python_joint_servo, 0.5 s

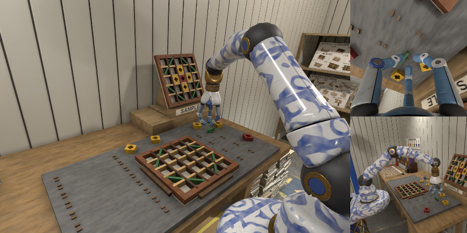R joints 11 45 -11 71 8 65 -36, 601 -168 75, -1 0 -100, 97 24 -1, 24, tips 0 -20 146, 17 10 146, -17 10 147. Torso joints 519. Base. Camera -33 403 452, 78 -48 -39, -51 -86 4
arm.servo_j([0.191, 0.785, -0.191, 1.240, 0.148, 1.141, -0.635])
arm.gripper.move(0.024)
arm.move_thumb(0.000, -0.020, 0.146)
arm.move_index(0.017, 0.010, 0.146)
arm.move_middle(-0.017, 0.010, 0.147)
torso.move(0.519)
base.move(0.000, 0.000, 0.000)

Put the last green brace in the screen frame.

arm.servo_j([0.223, 0.838, -0.200, 1.200, 0.168, 1.127, -0.607])
arm.move_thumb(0.000, -0.020, 0.147)
arm.move_index(0.017, 0.009, 0.146)
